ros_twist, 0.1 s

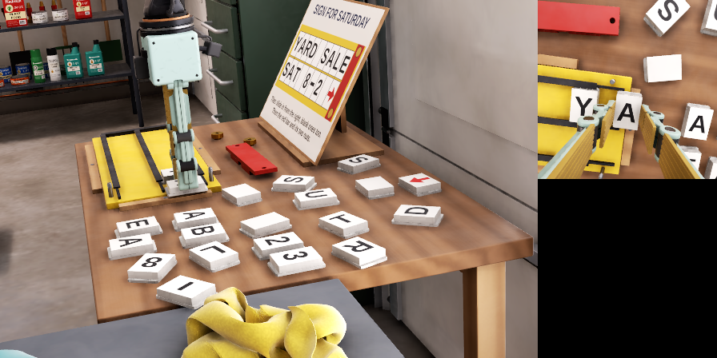R 752 23 48, 0 -1 -100, 0 -100 1, 44. Camera 587 -1341 456, 21 93 -30, 96 -25 -9

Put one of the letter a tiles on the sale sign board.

twist: {linear: {x: -0.002, y: 0.035, z: -0.003}, angular: {x: 0.00, y: 0.00, z: 0.00}}
gripper: {position: 0.034}
